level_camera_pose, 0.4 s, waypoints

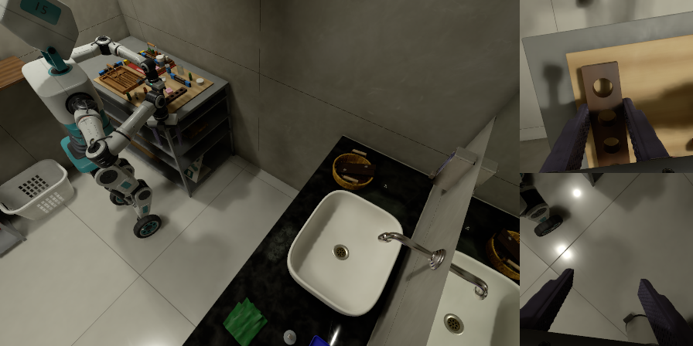R -423 974 906, 0 100 0, 100 0 2, 87. L -608 1112 1374, 0 100 0, -81 0 59, 43. Base. Camera 2007, 1 80 60, 100 -1 0
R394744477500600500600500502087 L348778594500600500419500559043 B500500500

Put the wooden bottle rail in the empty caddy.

R394744476 L347752594500600500417500556034
